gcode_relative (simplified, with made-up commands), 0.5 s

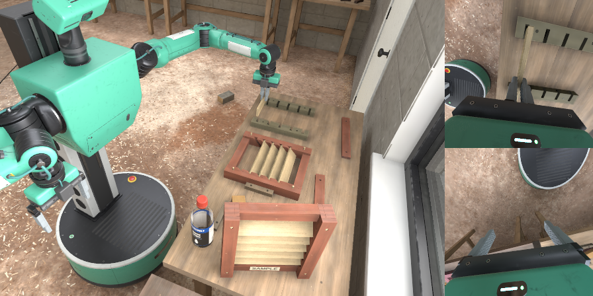R 313 -338 205, 0 0 -100, 0 100 0, 110. L 486 572 100, 3 1 -100, 99 13 3, 8. Base. Camera 866 -566 859, -34 66 -67, 87 48 4

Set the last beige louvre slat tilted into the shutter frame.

T2 G91 G1 X5.0 Y-108.0 Z8.0 A3.0 B-9.5 C0.4 S0.0
